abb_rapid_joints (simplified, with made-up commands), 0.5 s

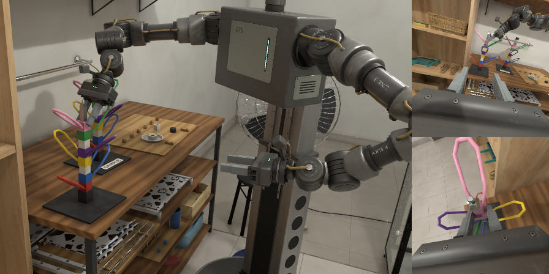R joints 79 43 -83 110 -55 -30 -66, 613 -180 285, 57 33 -75, 50 -87 0, 28. L joints 40 77 -103 128 32 14 -137, 379 236 267, 57 -82 -8, -82 -57 0, 54. Torso joints 827. Base. Camera 1026 981 703, -57 -75 -35, -81 58 8
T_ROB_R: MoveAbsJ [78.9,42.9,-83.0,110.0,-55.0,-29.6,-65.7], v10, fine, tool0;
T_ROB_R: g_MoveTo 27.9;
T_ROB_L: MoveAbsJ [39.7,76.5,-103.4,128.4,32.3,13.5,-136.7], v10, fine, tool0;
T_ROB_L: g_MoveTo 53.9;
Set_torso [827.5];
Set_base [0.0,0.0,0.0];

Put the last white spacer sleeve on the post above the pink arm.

T_ROB_R: MoveAbsJ [79.1,43.1,-82.9,110.6,-55.5,-29.6,-65.1], v10, fine, tool0;
T_ROB_R: g_MoveTo 45.9;
Set_base [0.3,0.0,0.0];
